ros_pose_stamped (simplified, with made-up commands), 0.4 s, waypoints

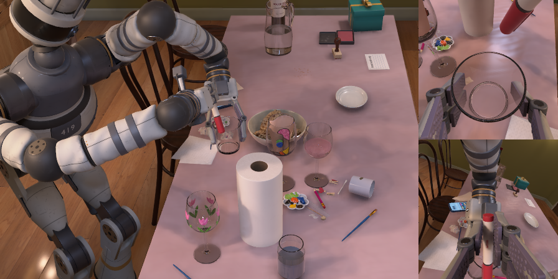R 399 219 243, -44 83 -35, 76 55 33, 14. L 406 271 96, 59 -46 -66, -61 -79 0, 65. Camera 1256 -558 920, -61 55 -57, 70 71 -7
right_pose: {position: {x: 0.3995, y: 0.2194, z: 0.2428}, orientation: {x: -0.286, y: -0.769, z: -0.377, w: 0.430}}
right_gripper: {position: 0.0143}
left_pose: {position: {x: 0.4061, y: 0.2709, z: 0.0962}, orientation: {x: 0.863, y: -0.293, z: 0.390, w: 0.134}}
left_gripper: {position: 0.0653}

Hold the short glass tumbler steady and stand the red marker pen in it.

right_pose: {position: {x: 0.4025, y: 0.2338, z: 0.2467}, orientation: {x: -0.378, y: -0.662, z: -0.426, w: 0.487}}
right_gripper: {position: 0.0094}
left_pose: {position: {x: 0.4032, y: 0.2678, z: 0.0562}, orientation: {x: 0.865, y: -0.293, z: 0.386, w: 0.133}}
left_gripper: {position: 0.0520}
